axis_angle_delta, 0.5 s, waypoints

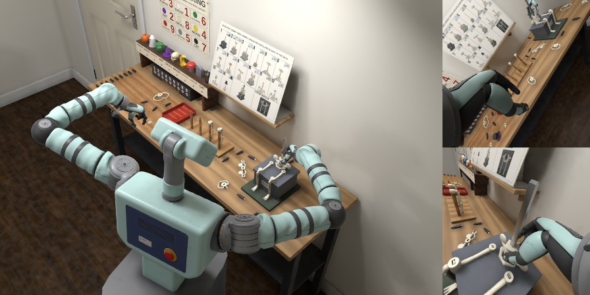R 616 -142 150, -9 50 -86, 97 23 3, 20, tips 13 17 105, 13 62 106, 5 36 61. L 404 425 250, 0 -1 -100, -82 57 0, 14, tips 13 -21 105, 13 -58 106, 6 -37 62. Base. Camera -630 -553 1409, 64 36 -68, 50 -87 1

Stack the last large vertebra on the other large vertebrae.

right position: 0.3 -1.1 2.7; rotation: -0.10 -0.03 0.99 4.8; gripper: 2.0; thumb: 0.0 0.0 0.0; index: 0.0 0.0 0.0; middle: 0.0 0.0 0.1
left gripper: 1.4; thumb: 0.0 0.0 0.0; index: 0.0 0.0 0.0; middle: 0.0 0.0 0.0
